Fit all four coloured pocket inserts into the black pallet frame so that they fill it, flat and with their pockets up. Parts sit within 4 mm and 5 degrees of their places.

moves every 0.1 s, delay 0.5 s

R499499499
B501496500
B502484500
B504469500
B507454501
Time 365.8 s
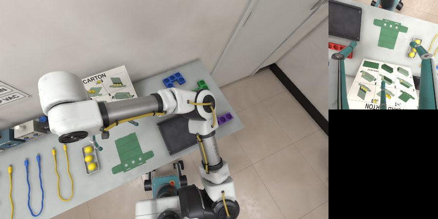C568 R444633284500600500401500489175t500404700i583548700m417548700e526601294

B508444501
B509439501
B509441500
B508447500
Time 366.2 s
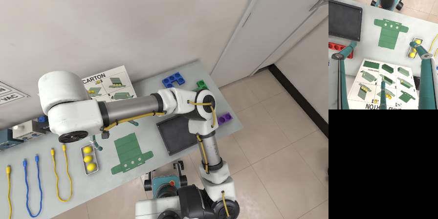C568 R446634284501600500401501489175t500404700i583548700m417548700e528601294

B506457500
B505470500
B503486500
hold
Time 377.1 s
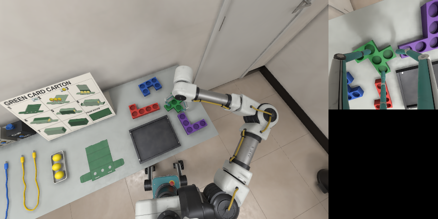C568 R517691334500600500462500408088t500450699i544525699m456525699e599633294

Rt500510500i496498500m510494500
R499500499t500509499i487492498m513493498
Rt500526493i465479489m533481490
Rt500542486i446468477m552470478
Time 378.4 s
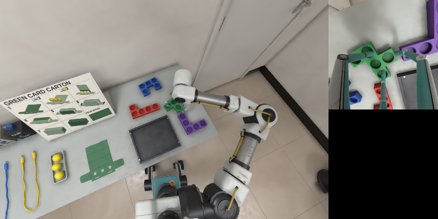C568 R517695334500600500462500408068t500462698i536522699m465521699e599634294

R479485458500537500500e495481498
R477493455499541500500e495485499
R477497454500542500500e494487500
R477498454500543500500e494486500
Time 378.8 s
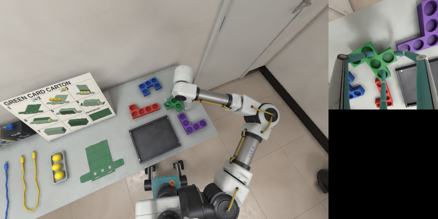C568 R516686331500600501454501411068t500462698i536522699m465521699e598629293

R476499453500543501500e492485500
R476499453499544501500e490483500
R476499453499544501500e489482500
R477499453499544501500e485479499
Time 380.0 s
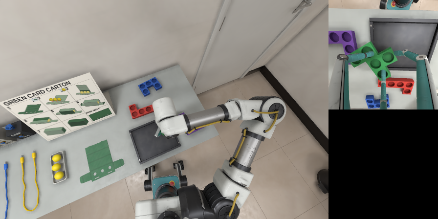C568 R497682293501600501401500515067t500462698i536522699m465521699e588611293

R495515490
R497512496
R499508498
hold
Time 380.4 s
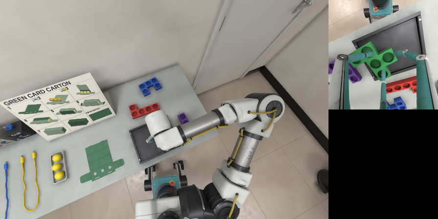C568 R491684282500600501413500550067t500462698i536522699m465521699e582605293

hold
hold
R499499499500500500500
hold
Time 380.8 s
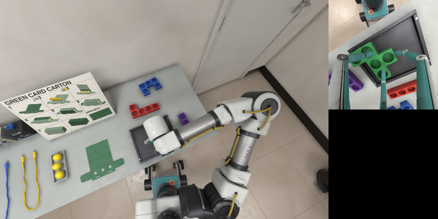C568 R490689280500600501419500558067t500462698i536522699m465521699e579604295

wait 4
R498498499
hold
hold
R499499499
hold
hold
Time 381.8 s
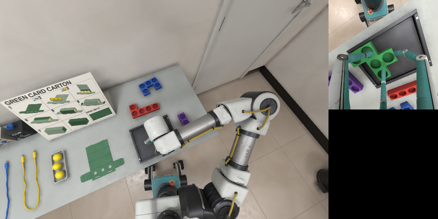C568 R490690280500600501419500559067t500462698i536522699m465521699e579605295

R498499498
R497500497500499500500
R496501496
R497502496
R498503497
R499505498
R499506499t500540488m554468476
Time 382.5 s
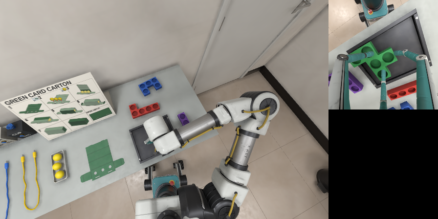C568 R490690279500600501419500559067t500462698i536522699m465521699e579605295

R499506499
R499506499
R499506499501500500500
R499505499
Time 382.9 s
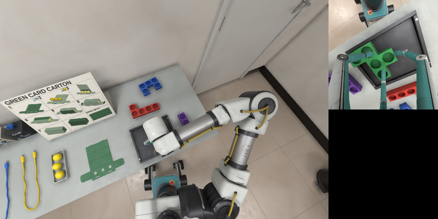C568 R489691279500600501418500558067t500462698i536522699m465521699e578606295

hold
R500502499
hold
hold
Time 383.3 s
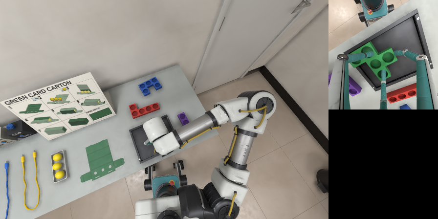C568 R489693279500600500418500558067t500462698i536522699m465522699e577607296

Rt500530493i457474485m542474485
Rt500510498i485491497m515491497
Rt500499500i501500500m500501500
Rt500499500i501500500m499501500
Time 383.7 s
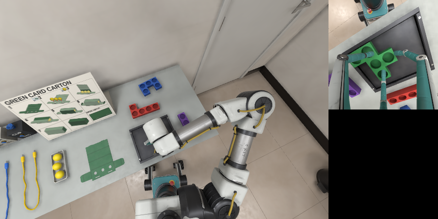C568 R489694279500600501419499558067t500462698i536522699m465522699e577607297

Rt500499500i501501500m499501500
Rt500498500i501501500m499501500
Rt500494500i504502500m496502500
Rt500489501i508503500m492504500
Ri506502500m493502500
Ri502500500
R499498499m499500500
R499494499
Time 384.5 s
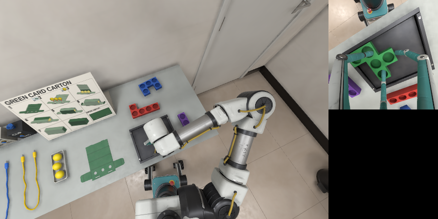C568 R489694279500600501418499558074t500459698i539524699m463523699e577607297

R499488499t500497500i502501500m498501500
R502479500500503500500t500495500i504502500m496502500
R507472502500508500500
R515471507500517500500
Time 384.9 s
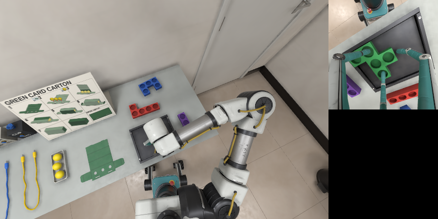C568 R489694279500600501418499558091t500448699i545526699m455526699e577607296

R523475512500525500500e530489481
R530483517500533500500e537493479
R535490519499537500500e541498478
R537495520500540500500e541501478
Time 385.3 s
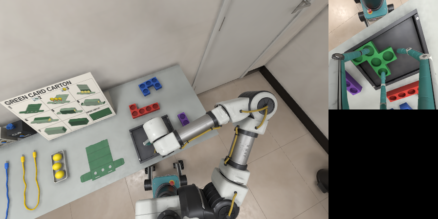C568 R489691279500600501419499559097t500444699i548527699m452527699e578606296

R538497521500541500500e540504478
R538498521500541500500e539506478
R538499521500541500500e536507478
R538499521500541500500
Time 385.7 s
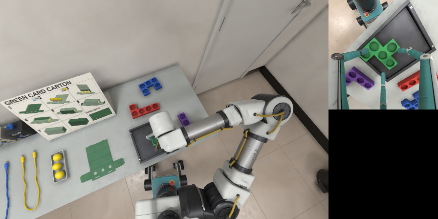C568 R498683283500600501441499580099t500444699i549528699m451528699e588602289

R538499520500541500500
R538499520500541500500
R538499520500540500500
R535499519500538499500
